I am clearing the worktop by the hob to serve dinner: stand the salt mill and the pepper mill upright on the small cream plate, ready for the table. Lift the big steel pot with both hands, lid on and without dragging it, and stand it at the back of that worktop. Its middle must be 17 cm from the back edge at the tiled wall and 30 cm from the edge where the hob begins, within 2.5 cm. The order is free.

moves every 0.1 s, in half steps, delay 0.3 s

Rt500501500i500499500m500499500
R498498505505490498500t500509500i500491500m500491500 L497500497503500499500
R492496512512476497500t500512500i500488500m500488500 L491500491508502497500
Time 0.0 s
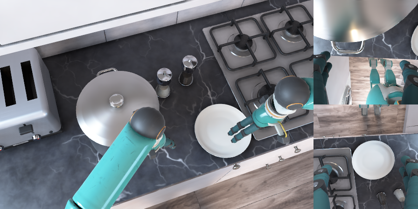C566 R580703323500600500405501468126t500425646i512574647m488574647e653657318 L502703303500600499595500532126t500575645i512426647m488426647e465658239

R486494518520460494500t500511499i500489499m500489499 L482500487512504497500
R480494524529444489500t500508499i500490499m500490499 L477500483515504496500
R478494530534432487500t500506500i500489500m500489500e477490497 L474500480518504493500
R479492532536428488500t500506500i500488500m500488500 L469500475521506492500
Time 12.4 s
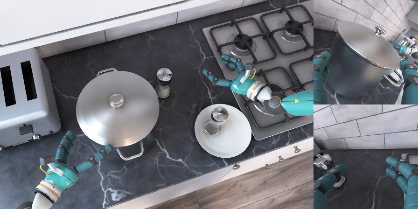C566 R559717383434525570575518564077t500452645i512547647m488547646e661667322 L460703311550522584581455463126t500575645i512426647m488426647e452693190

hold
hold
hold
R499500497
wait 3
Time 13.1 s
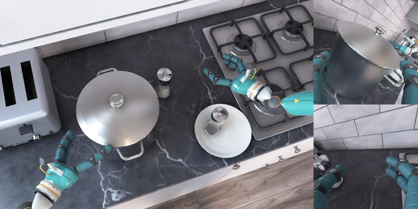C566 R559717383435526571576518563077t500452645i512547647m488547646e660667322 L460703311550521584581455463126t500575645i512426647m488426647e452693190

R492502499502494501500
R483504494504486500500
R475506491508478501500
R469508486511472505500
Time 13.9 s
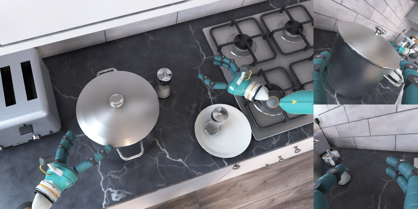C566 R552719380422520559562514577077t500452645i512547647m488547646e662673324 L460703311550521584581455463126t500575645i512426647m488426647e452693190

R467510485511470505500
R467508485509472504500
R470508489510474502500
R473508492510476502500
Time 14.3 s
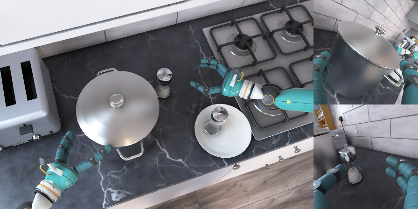C566 R543721376409513540541508591077t500452645i512547647m488547646e663689328 L460703311550522584581455463126t500575645i512426647m488426647e452693190

R478506495509480504500
R484502493506484505500
R487500494505488504500
R493500497
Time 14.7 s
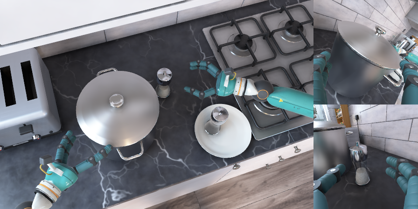C566 R537723374403510523523502597077t500452645i512547647m488547646e662715329 L460703311550522584581455463126t500575645i512426647m488426647e452693190

hold
hold
hold
hold
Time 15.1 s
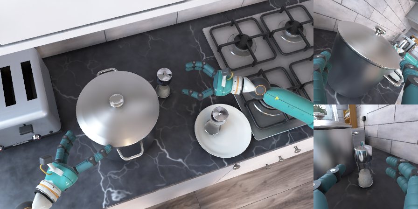C566 R535723373402508516516500599077t500452645i512547647m488547646e657726327 L460703311550522584581455463126t500575645i512426647m488426647e452693190

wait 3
R480500500500498500500t500502500i500499500m500498500
R458500501t500506500i500496500m500496500
R447502501500498500500t500505500i500495500m500495500
R449502501499498502500t500505500i500495500m500495500
R456504505i500498500m500497500
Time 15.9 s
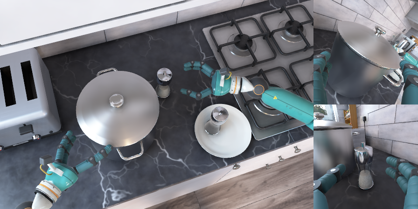C566 R532723373402507516516500599076t500453645i512546647m488546646e656726327 L460703311550521584581455463126t500575645i512426647m488426647e453693190

R463502505t500509500i500493500m500493500
R469502506t500502500i500498500m500498500
R474502504t500498500
R484500502t500496500m500502500
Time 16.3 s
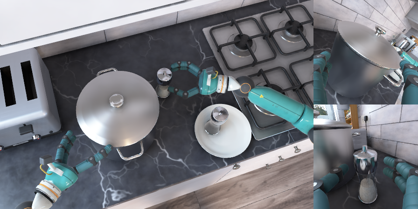C566 R521723374401507514514500599065t500459645i512542647m488541646e645728328 L460703311550521584581455463126t500575645i512426647m488426647e452693190

hold
hold
Rt500504500i500496500m500496500
Rt500505500i500495500m500495500
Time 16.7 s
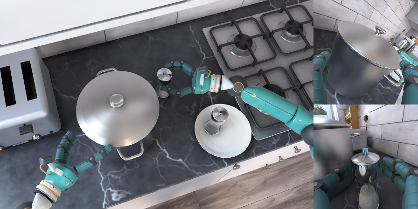C566 R517724374401507514514500599063t500459645i512539647m488539646e639728328 L460703311550521584581455463126t500575645i512426647m488426647e453693190

Rt500505500i500495500m500495500
Rt500505500i500495500m500495500
Rt500505500i500495500m500495500
Rt500505500i500495500m500495500
Rt500499500i500499500m500495500
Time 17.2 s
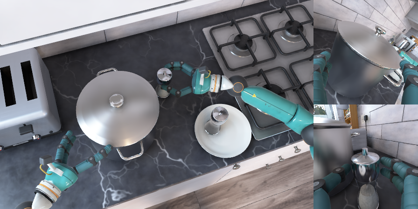C566 R517724374401507515515500599054t500464645i512535647m488535646e639728328 L460703311550521584581455463126t500575645i512426647m488426647e452693190

Rt500505499i500496499m500497499
Rt500512497i500492498m500493498
Rt500518496i500488498m500490498
Rt500516496m500489498
Rt500516496i500487498m500488498
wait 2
R500480500
R506458501
R529450498502498501500e535458511
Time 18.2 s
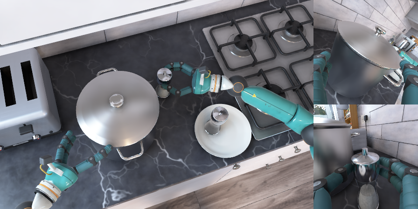C566 R517724374401507515515500599047t500468645i512531647m488531646e639728328 L460703311550521584581455463126t500575645i512426647m488426647e452693190

R557460490e558468506
R584474489500496500500
R598490487500494500500
R602500487500494500500
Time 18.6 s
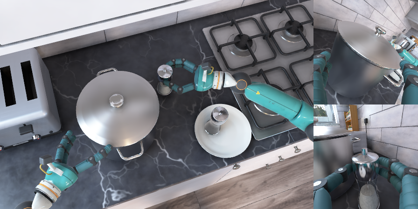C566 R519717374401507514514500599046t500468645i512531647m488531646e642722330 L460703311550521584581454463126t500575645i512426647m488426647e452693190

R603498485500494500500
R603498485500494500500
R603498485500494500500
R601498479500494500500
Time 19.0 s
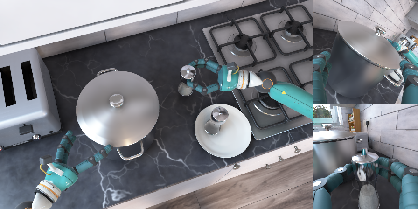C566 R539714371401507512512500599046t500468645i512531647m488531646e661722327 L460703311550521584581454463126t500575645i512426647m488426647e452693190

R597498469502494501500e579502456
R585498448502494501500
R568498427500494500500
R542498411500494500500
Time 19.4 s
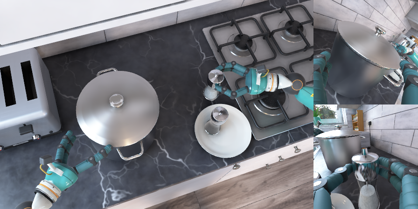C566 R562714367401508508508500600046t500468645i512531647m488531646e679725319 L460703311550521584581455463126t500575645i512426647m488426647e453693190

R522500402500494500500
R509502406
R505506419499496502500e534484469
R502514451e517496481
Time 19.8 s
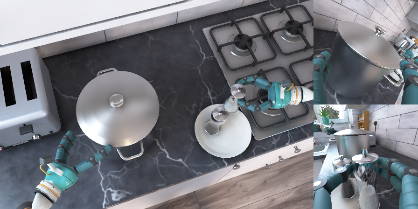C566 R576714352400508505504499600046t500468645i512531647m488531646e695723308 L460703311550521584581455463126t500575645i512426647m488426647e452693190

R501522478e505514489
R501518494
hold
hold
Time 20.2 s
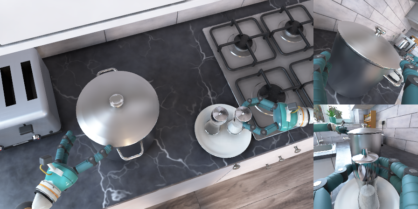C566 R578715336400507502502500600046t500468645i512531647m488531646e702720301 L460703311550521584581455463126t500575645i512426647m488426647e452693190

hold
R500512500
R500526500
R500526500
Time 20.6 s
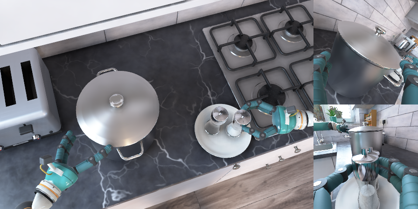C566 R578717335400507502502500600046t500468645i512531647m488531646e703722300 L460703311550521584581454463126t500575645i512426647m488426647e453693190

R500518500t500512498i500491498m500491499
R500510500t500504499i500497499m500497499
Rt500499500i500501500m500501500
Rt500498500i500502500m500502500
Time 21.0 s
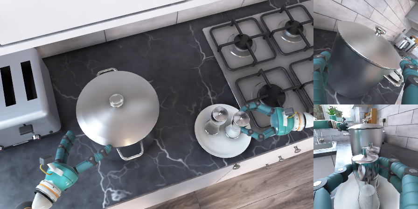C566 R578721335400507502502500600046t500468645i512531647m488531646e702725300 L460703311550521584581455463126t500575645i512426647m488426647e453693190

Rt500497500i500503500m500503500
Rt500496500i500504500m500504500
Rt500491500i500509500m500509500
hold
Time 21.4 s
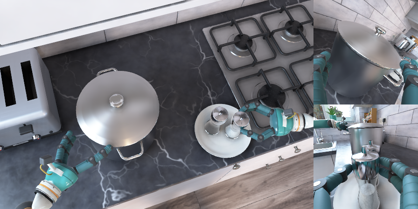C566 R578723335400507502502500600049t500466645i512533647m488532646e702726299 L460703311550522584581454463126t500575645i512426647m488426647e453693190

Ri500505500
hold
hold
hold
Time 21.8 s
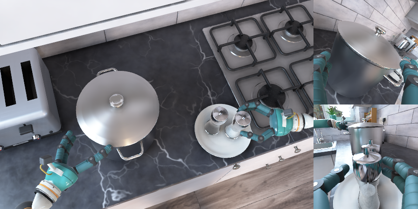C566 R578723335400507502502500600064t500459645i512540647m488540647e702726299 L460703311550521584581455463126t500575645i512426647m488426647e453693190

R520496500t500497500i500503500m500503500
R539490500t500496500i500504500m500504500
R543480502498502499500t500488500i500512500m500512500
R531470505494504499500t500483500i500519500m500519500
R484464511489506500500t500476500i500524499m500522500
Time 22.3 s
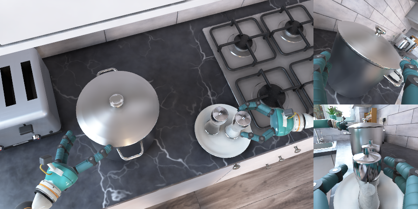C566 R579722335400507502502500600069t500456645i512542647m488542646e703726298 L460703311550521584581454463126t500575645i512426647m488426647e452693190

R441462515487508499500t500478500i500521500m500517501e470452552
R427464516487510499500t500487500m500512500e460442561
R435470513487510499500i500504500m500507500
R442472511490508498500
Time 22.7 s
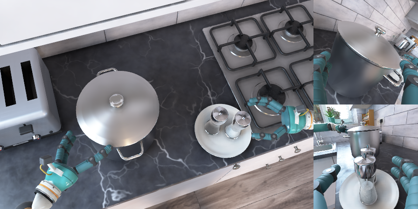C566 R584717336400508504505504600106t500438646i512562647m488561647e706721296 L460703311550521584581455463126t500575645i512426647m488426647e453693190

R447474511492508499500
R455480508492508499500
R458484505492506499500
R461482504492506499500
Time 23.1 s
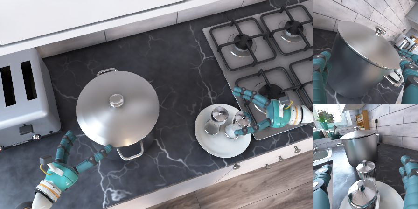C566 R569710339401510510511513599126t500425646i512574647m488574647e697708308 L460703311550521584581455463126t500575645i512426647m488426647e453693190

R459482504492506499500
R453484501491506500500
R446488498490508498500e441432520
R444488497490510498500
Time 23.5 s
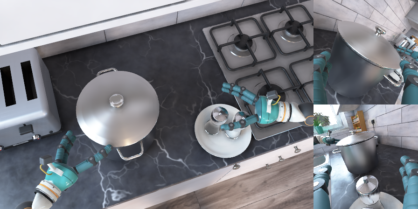C566 R560706341402511514516519597126t500425646i512573647m488574647e689692315 L460703311550522584581455463126t500575645i512426647m488426647e453693190

R434490490488510497500
R416492482486512498500
R404496475484514497500
R403500468482514496500
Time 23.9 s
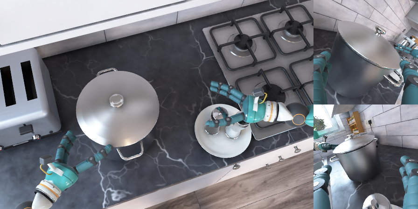C566 R548702341403512519521526594126t500425646i512573647m488574647e677678319 L460703311550521584581455463126t500575645i512426647m488426647e452693190

R408500466481514498500
R418502468483512499500
R433502474487510499500
R454500481492508499500
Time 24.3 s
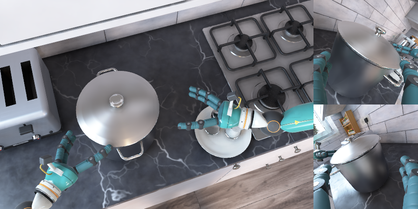C566 R529702336405517526530537588126t500425646i512573647m488574647e654663322 L460703311550521584581455463126t500575645i512426647m488426647e452693190

R473500488494504499500
hold
R498500499500500500500
hold
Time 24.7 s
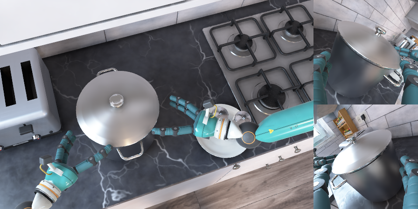C566 R514702331407521531537545581126t500425646i512573647m488574647e635657320 L460703311550521584581454463126t500575645i512426647m488426647e453693190

hold
L491496490499500497500
L484490477
Re498500499 L481484465496500498500e506504476
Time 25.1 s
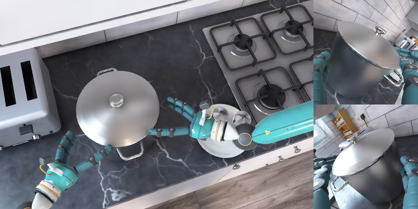C566 R513702330407521532538546580126t500425646i512573647m488574647e634657319 L460703311550521584581455463126t500575645i512426647m488426647e452693190

L479482460496498498500e510500474
Re501504503 L482486466496498498500e508498477
L486490476
L494494489
